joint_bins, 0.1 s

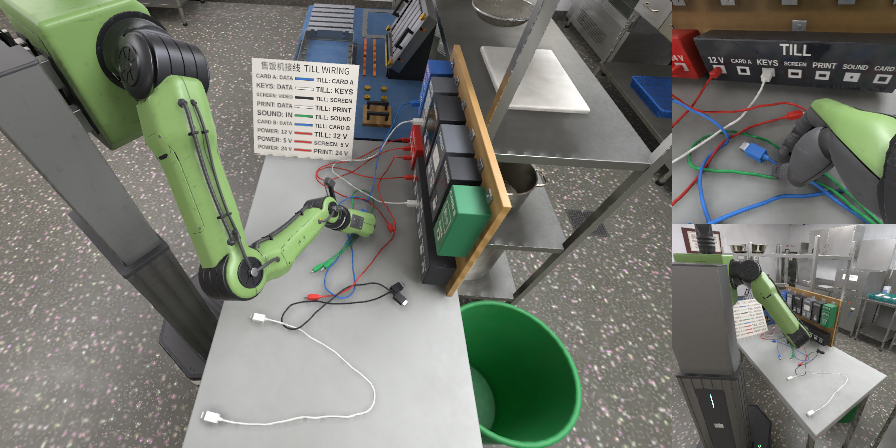R joints -30 40 108 -41 104, 374 -368 835, 42 33 -84, 50 -86 -9, 4, tips 15 33 124, 16 59 125, 6 44 73, -10 41 63. Torso joints 800. Base. Camera -148 -702 1628, 47 38 -79, 65 -76 2

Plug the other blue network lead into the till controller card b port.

128 128 128 128 128 25 128 129 128 128 128 128 128 128 129 128 128 128 128 128 128 128
